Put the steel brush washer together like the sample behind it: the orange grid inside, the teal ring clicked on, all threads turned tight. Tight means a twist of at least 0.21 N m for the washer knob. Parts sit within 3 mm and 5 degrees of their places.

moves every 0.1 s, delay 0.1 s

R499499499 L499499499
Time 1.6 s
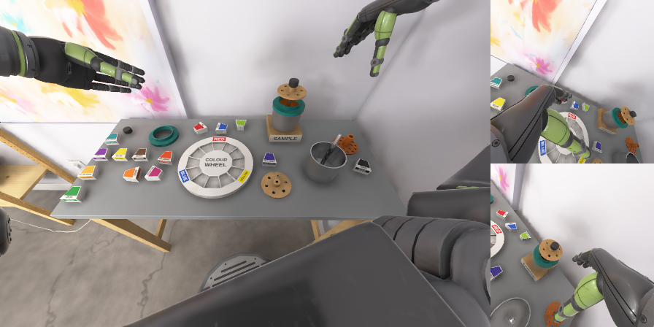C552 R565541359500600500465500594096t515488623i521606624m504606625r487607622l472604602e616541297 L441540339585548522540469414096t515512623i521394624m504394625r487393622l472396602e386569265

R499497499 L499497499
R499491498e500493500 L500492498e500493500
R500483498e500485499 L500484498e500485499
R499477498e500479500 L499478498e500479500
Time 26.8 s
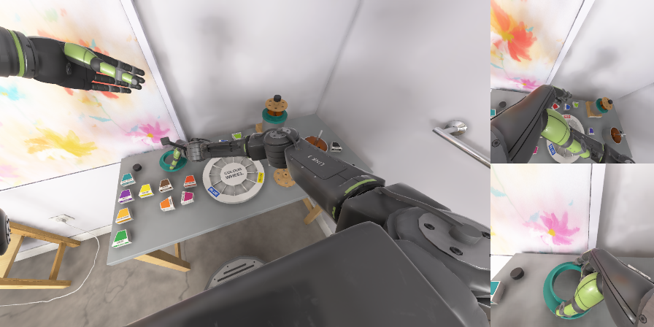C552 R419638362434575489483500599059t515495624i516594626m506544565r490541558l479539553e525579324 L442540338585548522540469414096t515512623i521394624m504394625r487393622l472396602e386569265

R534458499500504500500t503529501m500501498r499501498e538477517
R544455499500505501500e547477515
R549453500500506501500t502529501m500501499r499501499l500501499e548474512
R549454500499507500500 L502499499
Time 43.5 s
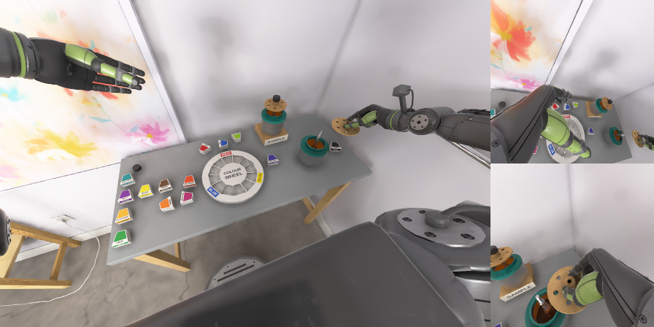C552 R594599373441575530544499590010t517529625i515561626m507545563r490543556l478542551e626536267 L441540338585548522540469414096t515512623i521394624m504394625r487393622l472396602e385570265

Rm500500501
R492499499500501499500
R481500500t501509498r500500501
R470501499
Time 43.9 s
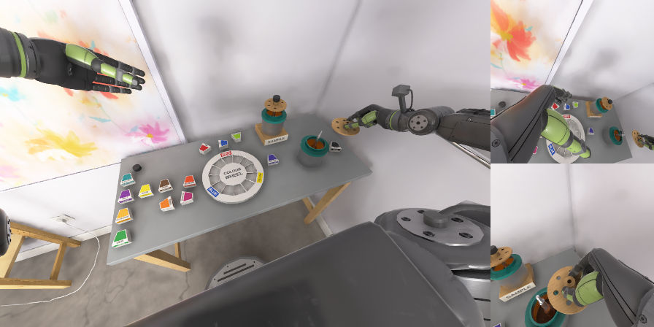C552 R593599373441575530545498590010t517528625i515561626m507545563r490543556l478542551e625534267 L441540338585548522540469414096t515512623i521394624m504394625r487393622l472396602e385570265

R466501499
R467501499501500499500
R469501500
R477504500
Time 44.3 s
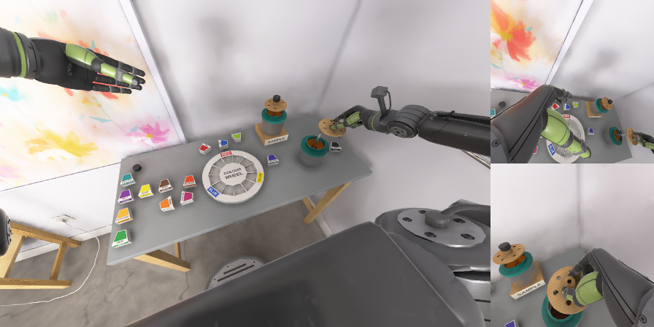C552 R580600373442576531544498590010t517528625i515561626m507545563r490542557l478542551e626539270 L441540338585548522540469414096t515512623i521394624m504394625r487393622l472396602e385570265

R487508499
R495510498
R498511498
R500514499
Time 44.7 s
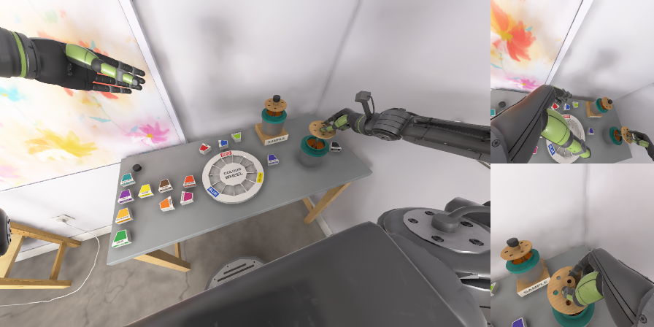C552 R574604373442576531544498590010t517528625i515561626m507545563r490542557l478542551e626543273 L441540338585548522540469414096t515512623i521394624m504394625r487393622l472396602e385569265

R500517499
R499516499
R499512499
R499506499
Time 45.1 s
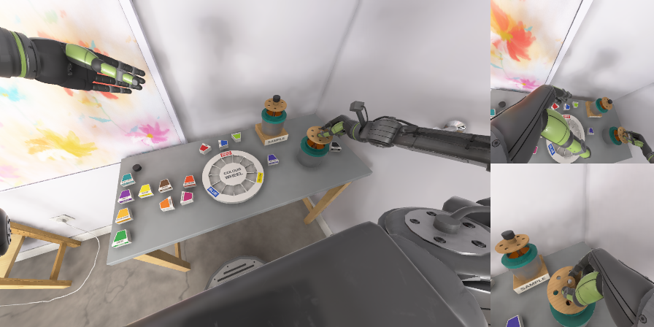C552 R574611373442576531544498590010t517528625i515561626m507545563r490542557l478542551e625545275 L441540338585548522540469414096t515512623i521394624m504394625r487393622l472396602e385569265

hold
R499500498t500511497i501490497
Rt500513497i502488497r500501499
hold
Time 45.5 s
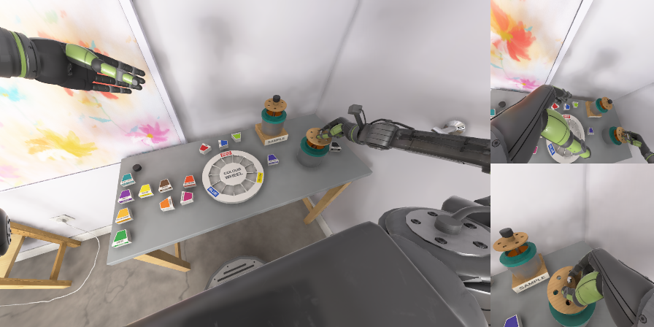C552 R574612373442575531544498590010t517528625i515561626m507545563r490542557l478542551e625546276 L441540338585548522540469414096t515512623i521394624m504394625r487393622l472396602e385570265

Rt500505499i501494499r500500499
R499500499500501500500t500499500i500500499r500499501
R499499499500502500500t500497500i500502499
R499499499500503500500t500495500i500505500
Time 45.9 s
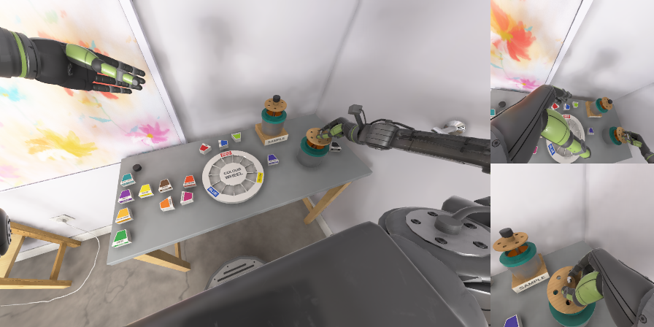C552 R574612373442575531545498589011t518528625i515562626m507545563r490543556l478542551e625546276 L441540339585548522540469414096t515512623i521394624m504394625r487393622l472396602e385570265

R500492498500501500500t499487500i499515500m500500502r500499502l500499501
R502482497500498500500t498483499i499519499m500497504r500500504l500499503
R510475493t498491499i500512499m500500506r500499504l500499503
R520472488500498499500t498498500i500504500m500500506l501498506
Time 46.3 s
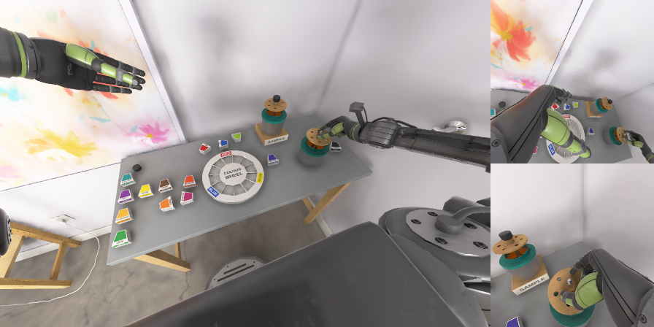C552 R574609373442575531546498589029t517516625i515575626m507544565r490541559l478541552e626544274 L441540338585548522540469414096t515512623i521394624m504394625r487393622l472396602e385569265

R522475487t499503500i500499500m499500506r500498504
R519481489m499499505l500500503
R511489493i500499500r500499503l500500502
Rr500500502
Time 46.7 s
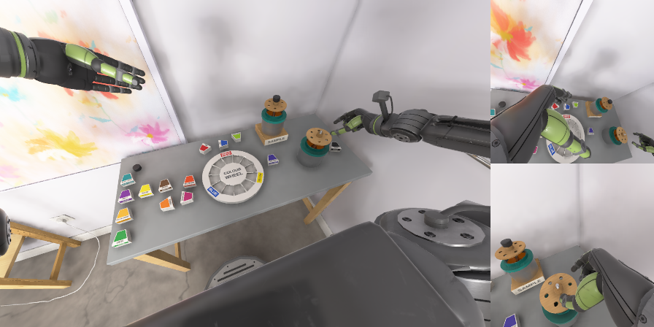C552 R583600369442576530544498590031t515515624i515579625m506543573r490540564l478539558e626535267 L441540338585548522540469414096t515512623i521394624m504394625r487393622l472396602e385570265

R500499499
hold
hold
hold
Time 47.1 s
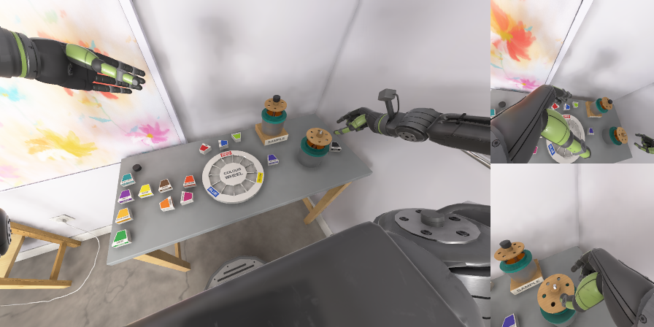C552 R584599368442576530544498590031t515515624i515579625m506543574r490540565l478539559e626533266 L441540339585548522540469414096t515512623i521394624m504394625r487393622l472396602e385570265

R499498499501500500500 Li501500500r500513502l500503502
Li502500500m501500500r501546492l502524507
Lm502500500r502561468l506556494
Li502500500r502550450l507561465
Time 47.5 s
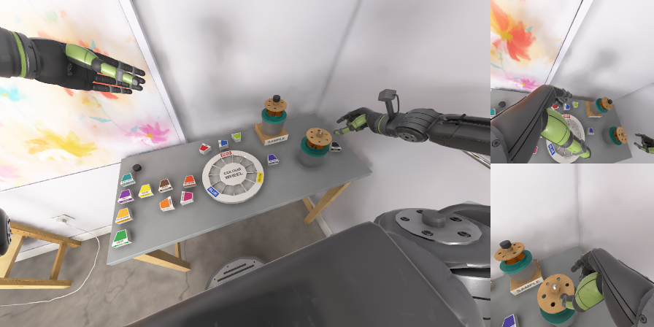C552 R584599368442576531544497590031t515515624i515579625m506543574r490540565l478539559e626534266 L441540338585548522540469414096t515512623i522395624m504394625r488411623l472402606e385570265

Lr501521456l504539454
Lr501505475l502510464
Ll500500488
Lt500498501i500503501m500502500r501500496l501499494
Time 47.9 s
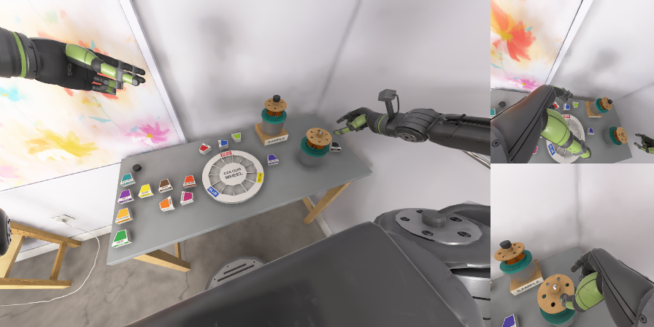C552 R584599368442576531544497590031t515515624i515579625m506543574r490540565l478539559e626534266 L441540338585548522540469414096t515512623i524395624m506394625r489460570l478462565e385570265

L491501498500498501500t500488501i500515501m500512500
L480505498500496502500
L465511499499493504500t500487501i500511500m500512500
L453518499499490506500t500489500m500511500
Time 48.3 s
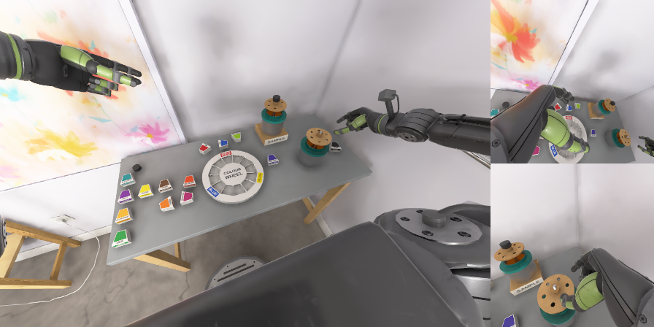C552 R584599368442576531544497590031t515515624i515579625m506543574r490540565l478539559e626534266 L437541338583550524543470415082t515503624i524408626m506403625r490460566l479461559e384570263

L447525499498488508500t500494500i500504500m500505500
L447531500498489509500t500496500i500504500m500505500
L449537500497490511500t500499500i500499500m500501500
L453541500496491512500t500485499i499505500m500508499r500500498l500500499
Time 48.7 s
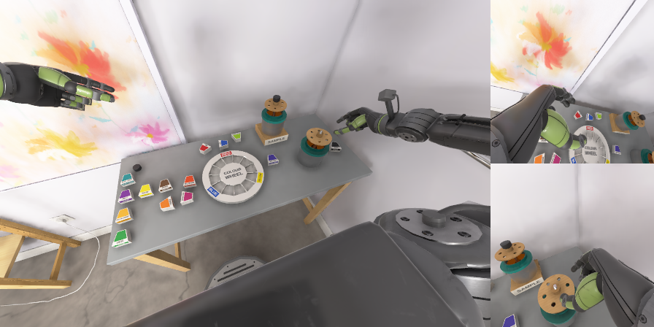C552 R584599368442576531544497590031t515515624i515579625m506543574r490540565l478539559e626534266 L416552339573559535559473424066t515494624i524413626m506412625r490460566l479461559e378572252

L457545500495493513500t500496500i500502500m500502500r500500499l500499500
L460549501494494514500t500501500l500500501
L462551501492494515500r500500501l500500501
L465552501491495515500
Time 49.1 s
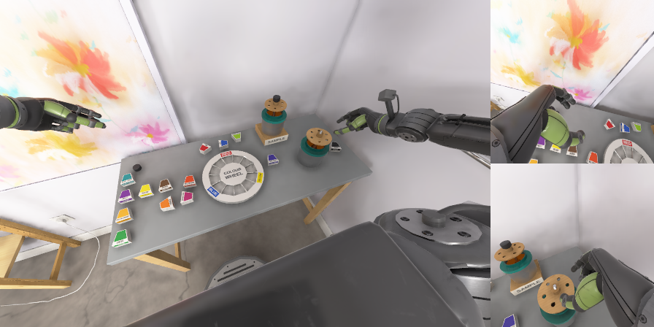C552 R584599369442576531544497590031t515515624i515579625m506543574r490540565l478539559e626534266 L396573340556574537571480433057t515487624i524415626m506416625r490460565l479461559e375576243

L469553501490496516500
L471555501488496517500
L473556501486496517500
L475556502486497518500
